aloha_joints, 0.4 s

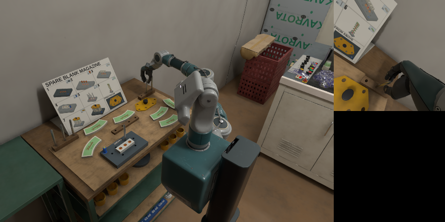R joints 100 52 -104 46 102 -53 -7, 704 -469 124, -1 0 -100, 100 -2 -1, 14, tips 15 32 124, 24 60 126, 6 61 125, -10 41 66, -22 39 59. Torso joints 634. Base. Camera -206 537 936, 47 -64 -61, -78 -62 5
[1.750, 0.909, -1.816, 0.808, 1.789, -0.932, -0.122, 0.14, 0.015, 0.032, 0.124, 0.024, 0.060, 0.126, 0.006, 0.061, 0.125, -0.010, 0.041, 0.066, -0.022, 0.039, 0.059, 0.634, 0.000, 0.000, 0.000]

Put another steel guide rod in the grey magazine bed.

[1.738, 0.911, -1.812, 0.809, 1.789, -0.922, -0.124, 0.00, 0.015, 0.038, 0.124, 0.024, 0.051, 0.125, 0.006, 0.053, 0.125, -0.010, 0.040, 0.065, -0.021, 0.039, 0.059, 0.634, 0.000, 0.000, 0.000]
